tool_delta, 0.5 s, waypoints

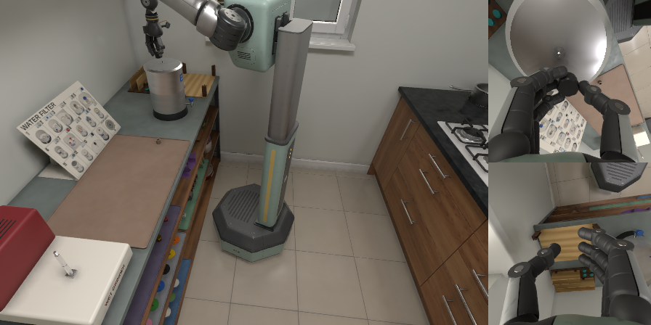R -109 502 1765, 0 100 1, -15 1 -99, 25, tips 0 -23 145, 23 21 147, 0 21 146, -23 20 146. L -422 517 1425, 0 100 -1, 72 -1 -69, 29, tips 0 22 145, 23 -12 145, 0 -25 148, -23 -13 145. Base. Camera 1723, 2 66 75, 100 -3 0

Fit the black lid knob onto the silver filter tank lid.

R501501499500500500499t500500500i500500500m500500500r500500500 L533478510501500502485t500493498i500500501m500513496r500499500 B500500500
